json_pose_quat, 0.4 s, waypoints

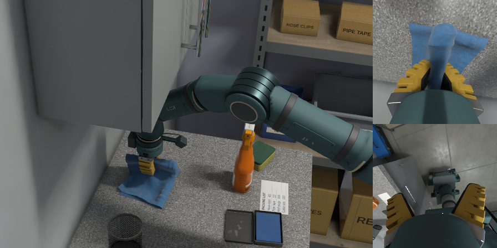R 459 75 248, 0 0 -100, 0 -100 0, 87. L 202 796 58, 10 1 -99, -99 -5 -10, 2. Camera -905 384 1058, 78 22 -59, 31 -95 5
{"right": {"position": [0.459, 0.075, 0.248], "rotation": [0.000, 1.000, 0.000, 0.000], "gripper": 0.087}, "left": {"position": [0.202, 0.796, 0.058], "rotation": [0.041, -0.723, 0.689, -0.032], "gripper": 0.002}}

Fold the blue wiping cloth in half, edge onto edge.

{"left": {"position": [0.212, 0.797, 0.072], "rotation": [0.070, -0.721, 0.687, -0.057], "gripper": 0.001}}
